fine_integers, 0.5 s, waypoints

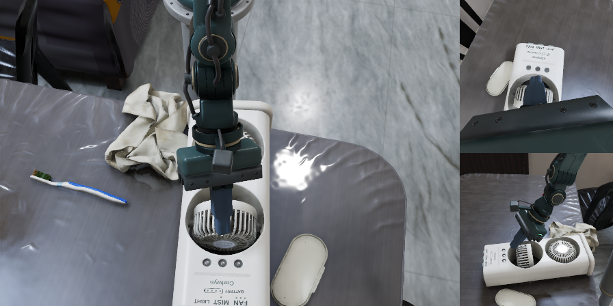R 417 -232 136, 52 -27 -81, -28 -95 14, 0. Camera 702 -412 853, -45 30 -84, 54 84 1
41720,-23218,13631,27734,-3388,8548,0

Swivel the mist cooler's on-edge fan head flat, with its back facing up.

41160,-22839,11739,27714,-3385,8572,31
